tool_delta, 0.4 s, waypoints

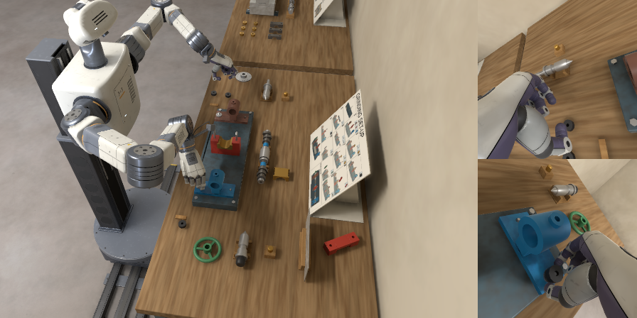R -144 1080 874, 0 100 0, 39 0 -92, 17, tips 15 26 124, 15 70 125, 7 45 70, -10 42 62, -22 41 56. L -63 1014 1408, 0 100 -1, -98 0 -21, 19, tips 17 -23 107, 17 -71 108, 6 -43 75, -10 -40 66, -21 -39 59. Base. Camera 1145, 0 74 68, 100 0 0

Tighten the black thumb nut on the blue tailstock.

R500500500500500500485t486512499i515489499m500500500r500500499l501500499 L500500499500500500501t500500500i500500500m500500498r500500500l500500500 B500500500
